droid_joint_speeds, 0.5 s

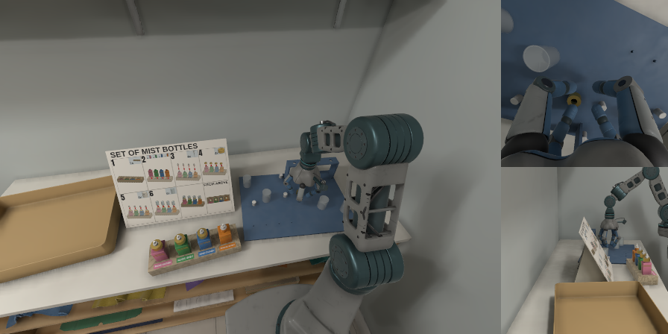R joints 54 -52 18 116 1 46 -63, 503 -149 55, 0 -1 -100, 49 87 -1, 45, tips 0 -32 157, 32 0 158, 0 32 157, -32 0 157. Torso joints 541. Base. Camera 20 149 717, 71 -13 -70, -18 -98 0

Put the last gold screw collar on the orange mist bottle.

[-0.07, 0.15, 0.07, -0.22, -0.01, 0.16, 0.17, 0.72, 0.000, 0.000, 0.000, 0.000, 0.000, 0.000, 0.000, 0.000, 0.000, 0.000, 0.000, 0.000, 0.000, 0.000, 0.000, 0.000]
